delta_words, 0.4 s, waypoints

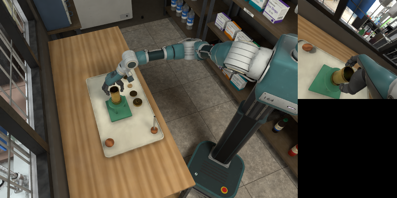R -194 893 712, 0 100 0, -97 0 -23, 57, tips 15 11 124, 24 83 125, 6 83 125, -10 40 66, -21 39 60. Base. Camera 1861, -1 81 59, 100 1 0

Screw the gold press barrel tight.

R up 1 away 1 ccw 41 open 1t500500500i500500500m500500500r500500500l501500500 B500500500
